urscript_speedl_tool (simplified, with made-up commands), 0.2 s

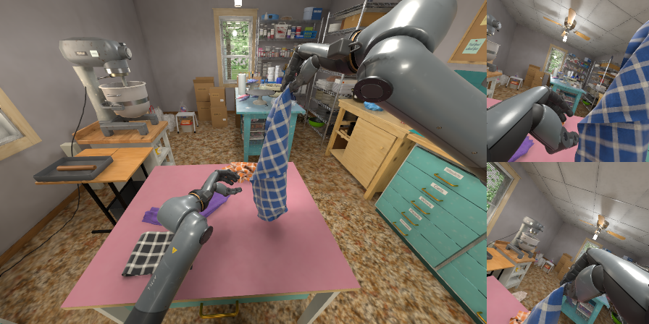R 112 77 445, -36 81 46, -25 -56 79, 0, tips 15 42 123, 24 51 125, 6 54 126, -13 47 121. L -24 382 422, 82 45 36, 26 27 -93, 30, tips 17 -24 123, 26 -70 125, 6 -70 125, -15 -70 121. Base. Head 0 34. Camera 729, 0 57 82, 100 0 0

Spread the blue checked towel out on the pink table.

right: speedl(in_tool([0.000, 0.000, 0.000, 0.00, 0.00, 0.00]), a=5)
right: rq_move(255)
right: set_thumb([0.000, 0.000, 0.000])
right: set_index([0.000, 0.000, 0.000])
right: set_middle([0.000, 0.000, 0.000])
right: set_ring([0.000, 0.000, 0.000])
left: speedl(in_tool([0.000, 0.000, 0.000, 0.00, 0.00, 0.00]), a=5)
left: rq_move(176)
left: set_thumb([0.000, 0.000, 0.000])
left: set_index([0.000, 0.000, 0.000])
left: set_middle([0.000, 0.000, 0.000])
left: set_ring([0.000, 0.000, 0.000])
set_base([0.000, 0.000, 0.00])
set_head([0.00, 0.00])
